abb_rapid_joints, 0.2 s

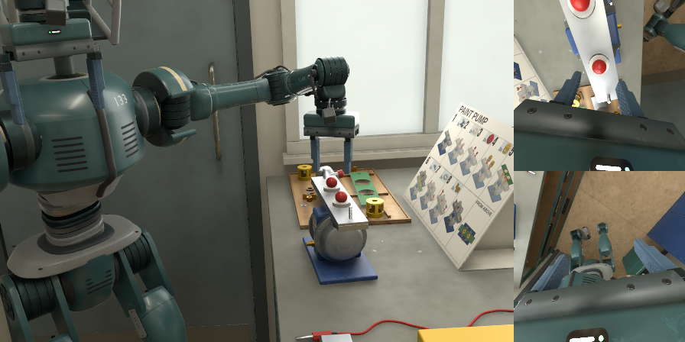R joints 155 37 -112 103 -37 100 -119, 320 -148 425, 0 0 -100, 0 -100 0, 110. L joints 82 82 -68 111 -86 103 -40, 376 411 197, 0 -1 -100, -93 -37 0, 59. Torso joints 409. Base. Camera 1057 -465 558, -69 65 -31, 70 71 -6
T_ROB_R: MoveAbsJ [154.9,36.5,-111.8,103.1,-36.9,99.7,-119.0], vmax, fine, tool0;
T_ROB_R: g_MoveTo 110.0;
T_ROB_L: MoveAbsJ [81.8,82.4,-67.7,110.7,-85.7,103.3,-39.7], vmax, fine, tool0;
T_ROB_L: g_MoveTo 59.1;
Set_torso [409.5];
Set_base [0.0,0.0,0.0];

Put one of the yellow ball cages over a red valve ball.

T_ROB_L: MoveAbsJ [80.2,88.4,-67.5,113.0,-85.0,101.4,-25.7], vmax, fine, tool0;
